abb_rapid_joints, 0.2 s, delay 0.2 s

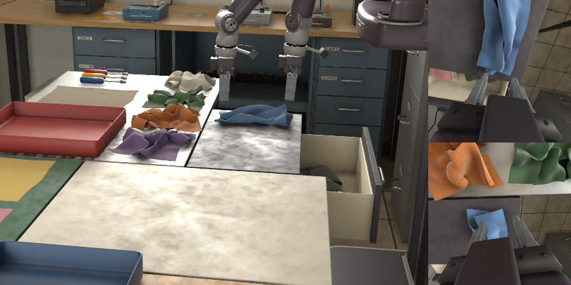R joints -26 87 -12 61 1 42 16, 548 47 870, 3 3 -100, 15 -99 -2, 57. L joints -25 15 76 75 -15 11 40, 342 69 888, 6 3 -100, 0 -100 -3, 50. Torso joints 829. Base. Camera 327 2074 1456, 11 -93 -34, -99 -13 2
T_ROB_R: MoveAbsJ [-25.6,87.5,-12.2,61.0,1.1,41.6,16.2], vmax, fine, tool0;
T_ROB_R: g_MoveTo 57.0;
T_ROB_L: MoveAbsJ [-25.3,15.3,75.9,75.5,-14.8,11.3,39.5], vmax, fine, tool0;
T_ROB_L: g_MoveTo 50.4;
Set_torso [828.9];
Set_base [0.0,0.0,0.0];

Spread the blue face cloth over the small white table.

T_ROB_R: MoveAbsJ [-25.6,88.9,-12.3,59.3,1.1,42.4,15.7], vmax, fine, tool0;
T_ROB_L: MoveAbsJ [-26.8,17.1,76.6,73.4,-15.5,10.6,40.5], vmax, fine, tool0;
